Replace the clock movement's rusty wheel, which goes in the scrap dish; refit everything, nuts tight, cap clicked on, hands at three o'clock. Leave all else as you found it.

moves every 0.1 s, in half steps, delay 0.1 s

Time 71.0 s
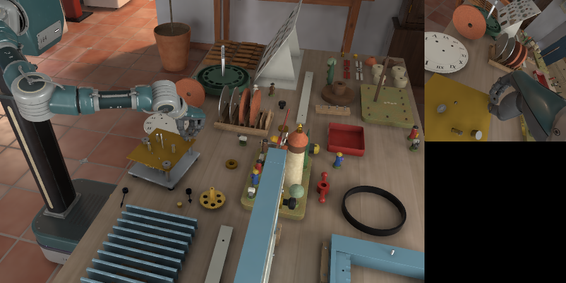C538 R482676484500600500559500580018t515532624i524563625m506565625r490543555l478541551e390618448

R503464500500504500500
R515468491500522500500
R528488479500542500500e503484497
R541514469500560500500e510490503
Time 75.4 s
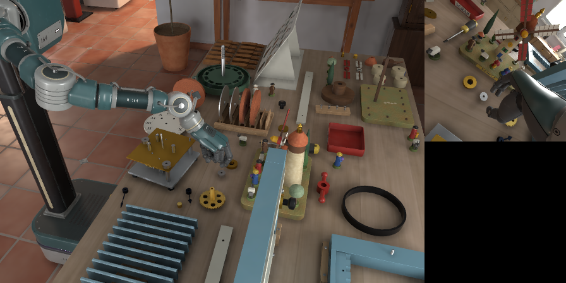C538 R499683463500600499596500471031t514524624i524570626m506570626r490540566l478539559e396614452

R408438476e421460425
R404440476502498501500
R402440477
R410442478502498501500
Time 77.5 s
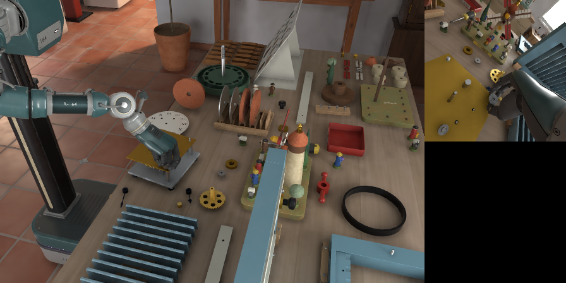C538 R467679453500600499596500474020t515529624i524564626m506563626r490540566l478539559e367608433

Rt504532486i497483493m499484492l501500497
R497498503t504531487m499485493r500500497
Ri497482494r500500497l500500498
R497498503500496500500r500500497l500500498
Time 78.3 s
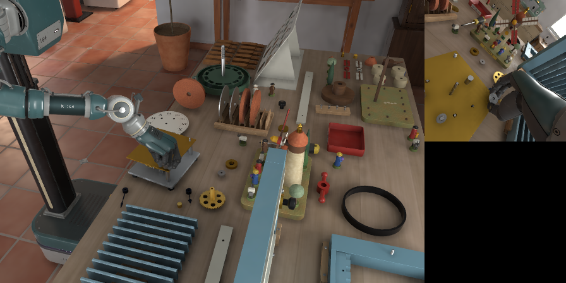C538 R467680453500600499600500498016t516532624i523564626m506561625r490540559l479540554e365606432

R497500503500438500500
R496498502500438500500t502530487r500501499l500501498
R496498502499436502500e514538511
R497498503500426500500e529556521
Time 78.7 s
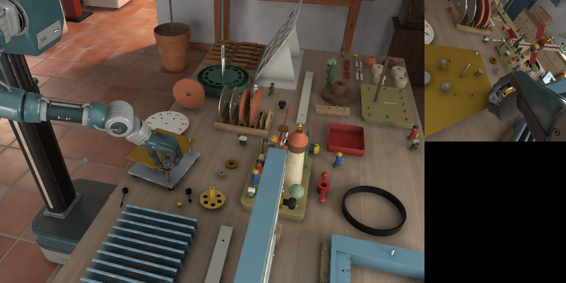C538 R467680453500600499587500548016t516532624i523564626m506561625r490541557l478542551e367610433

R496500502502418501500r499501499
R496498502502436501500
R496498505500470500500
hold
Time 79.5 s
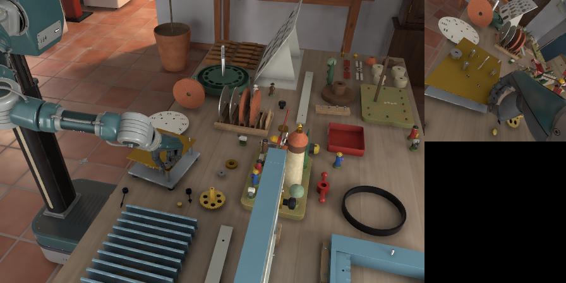C538 R467680453501600501559499581016t514532624i523564626m506561625r490542556l478542551e375616438

hold
hold
R497498503500500500500
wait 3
Rt502520493i499487496m500490496
R496498502497502500500t500505499i500497499m500498499
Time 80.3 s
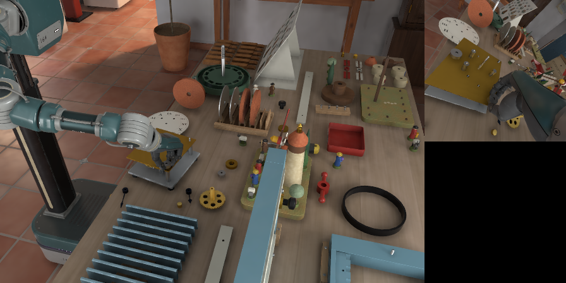C538 R467680453501600501558498581016t514532624i523564626m506561625r490542556l478542551e375616438

Rt500499500i500501500m500501500
Rt500499500i499502500m500501500
Rt500499500i499502500m500501500
Rt500498500i500502500m500502500
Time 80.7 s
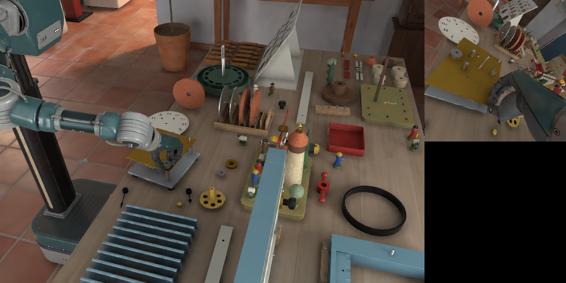C538 R467680453501600500559499581021t514530624i522567626m505565626r490542556l478542551e374616438

Rt501494500i500504500m500504500r500499502l500499501
Rt501495500i501503499m501505499r501497503l501497503
Rr500499506l500499504
Ri501500500m501501500r500499504l500499503
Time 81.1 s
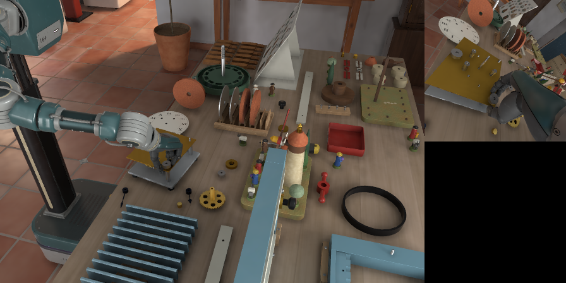C538 R467680453501600500559499581030t515525624i523570625m506569625r490540560l478540553e374616438

R506498499i501499500r500500503l501500505
R523496488r500500502
R534494481i500499500r500500502l501500504
R523496491r500500502l500500502
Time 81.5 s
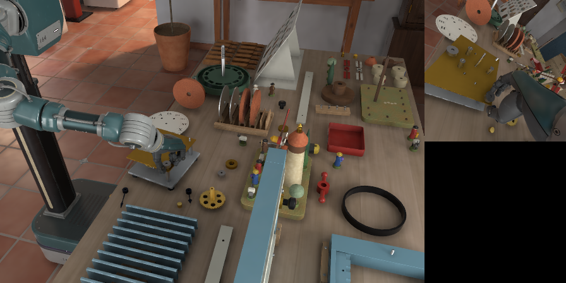C538 R472679450501600500559499581029t515525624i524569625m507569625r490540564l479539559e379617440

Rr500500502
Rr500500502
Rt500503500i500497500m500496500
R499498502t500504500i500496500m500495500
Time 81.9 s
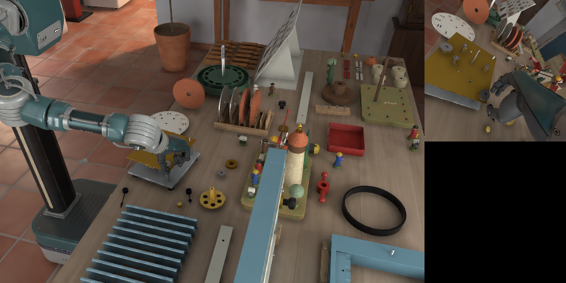C538 R472679450501600500559499581028t515525624i524568625m507568625r490540566l479539559e380617441

Ri500495500
Rt500499500i500499500m500499500
Rt501509498i499496499m500495498r500500499l500500499
Rt500502500i500499500m500499500r500501500l500499500
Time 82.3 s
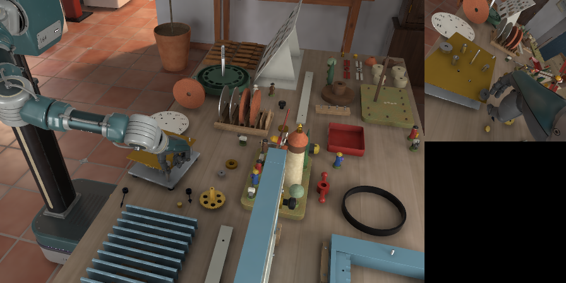C538 R472679449501600500559499581020t515529624i523564625m507563625r490540566l479539559e381617441

Rt501507499i500496499m500496499r500500499l500500499
Rt499496501i501501500m500502501r500500501l500500501
R489498504t500497501
R465498508i500502501
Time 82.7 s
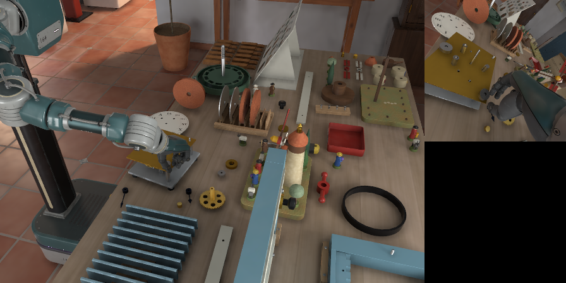C538 R472679450501600500559499581017t515531624i524563625m507563625r490540566l478539560e380616441

R446498518
R441500540
R461502548i500493499
R508502525m500494498e521502509
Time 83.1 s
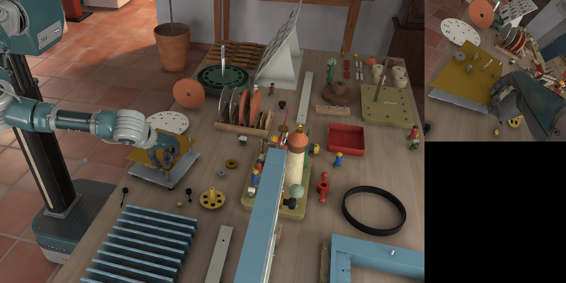C538 R462679456501600500559499581020t515529624i524564626m507565626r490540566l478539560e369616435

R550500492i500499500m500498499e562502528
R559500463
R535498454t495503500i500501500
R485498480t495506499
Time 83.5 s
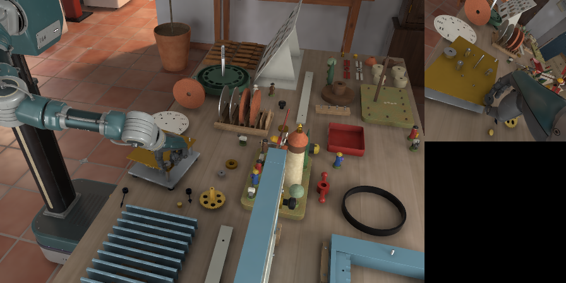C538 R472679450500600500559499581019t515529625i524563626m507563625r490540566l478539560e380616441

R442496514t499502500
R436496543
R457498550i499493499
R508500525
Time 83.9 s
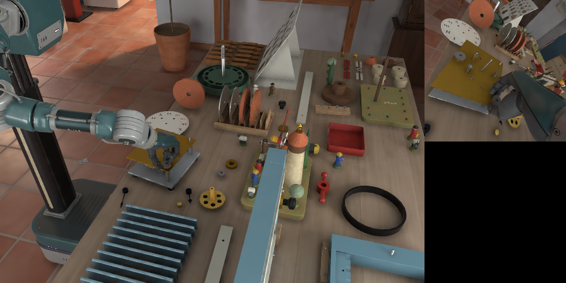C538 R462679456501600500559499581019t515530625i524564626m507565625r490540566l478539560e369616435

R552500491i500499500
R560502464
R535500454i500501500
R485498480t496506499e494492492
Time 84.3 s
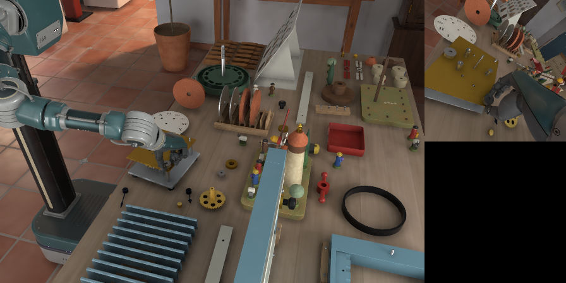C538 R472679450500600500559499581020t516529625i524563626m507564625r490540566l478539560e380617441

R443496513t499502499
R436494543
R457498550t500499500i500493499
R507502526i500497499
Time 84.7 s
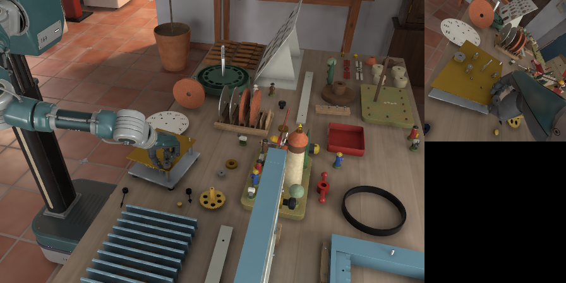C538 R462679456501600500559499581019t515531624i523564626m507565625r490540566l478539560e370615435

R552502491
R559500463
R535498454t496503499i500501500
R485498480t497505498
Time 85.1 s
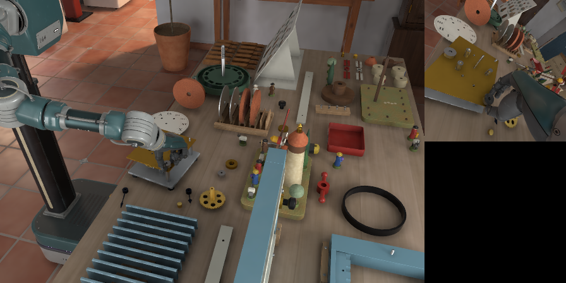C538 R472679450500600500559499581019t515529624i523563625m507564625r490540566l478539560e380617441

R445496514t500502499e446492468
R436496543e441488467
R457498550t500500501i500493499
R507500526m500495499
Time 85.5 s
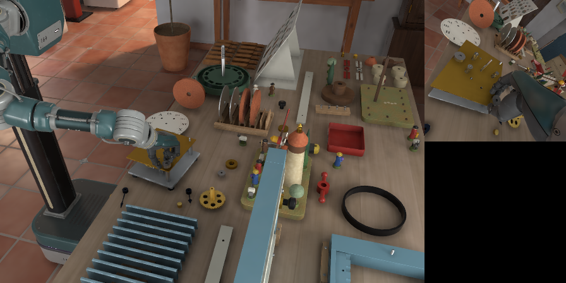C538 R462679456501600500559499581019t515530624i524564625m507565625r490540566l478539560e370615435

R552500491i500499500
R560502461
R535500454i500501500
R486498483t496505498
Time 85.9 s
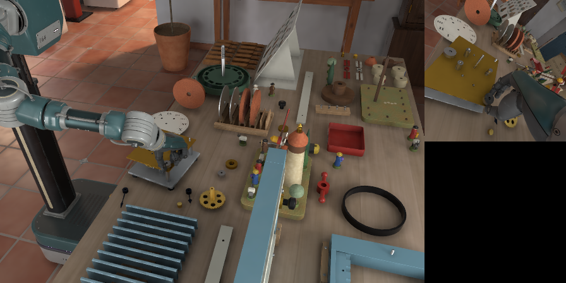C538 R472679450501600501559499581019t516529625i524563625m506563625r490540566l478539560e380617441

R442496514t499501499
R435494542
R458498548i500493499e470492483
R508502525
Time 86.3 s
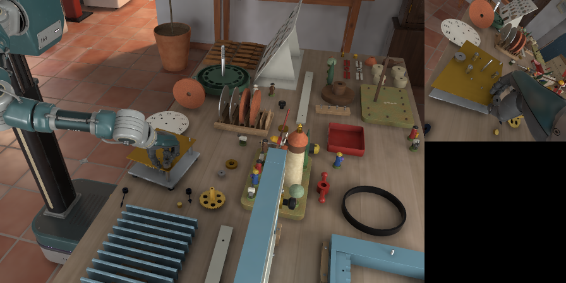C538 R462679456501600500559499581019t515530624i524564625m506565626r490540566l478539560e369615435

R553500492i500499500
R560500464
R535498454i500501500
R485498480t496506499
